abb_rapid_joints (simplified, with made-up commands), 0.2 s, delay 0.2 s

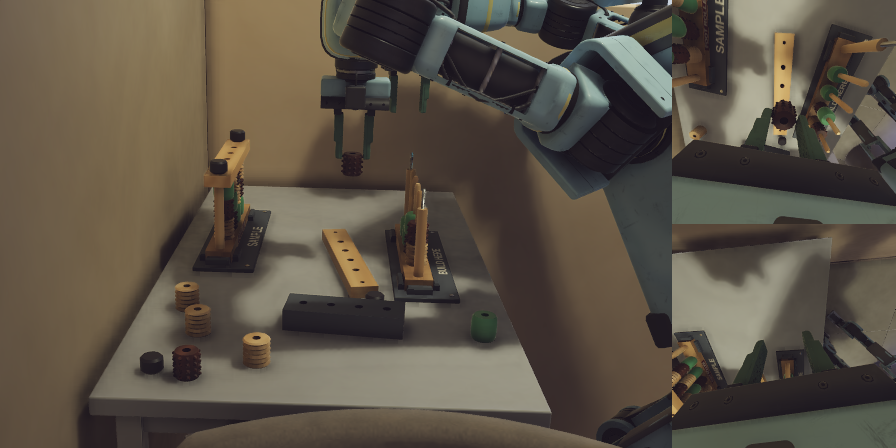R joints 138 3 -100 55 -70 93 -89, 605 -20 221, 0 1 -100, -65 -76 -1, 50. L joints -22 128 59 107 111 -85 0, 484 290 197, 0 1 -100, -75 -67 0, 35. Torso joints 367. Base. Camera -374 1301 504, 63 -71 -31, -74 -67 3
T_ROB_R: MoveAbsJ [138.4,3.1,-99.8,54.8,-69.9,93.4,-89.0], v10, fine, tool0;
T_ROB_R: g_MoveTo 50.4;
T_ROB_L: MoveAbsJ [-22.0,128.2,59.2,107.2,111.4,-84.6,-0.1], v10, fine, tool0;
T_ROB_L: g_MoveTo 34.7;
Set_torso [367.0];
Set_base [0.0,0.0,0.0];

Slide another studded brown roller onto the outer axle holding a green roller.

T_ROB_L: MoveAbsJ [-21.0,137.9,61.7,112.4,116.4,-80.1,11.9], v300, fine, tool0;
T_ROB_L: g_MoveTo 21.9;
Set_base [0.0,-0.3,0.0];
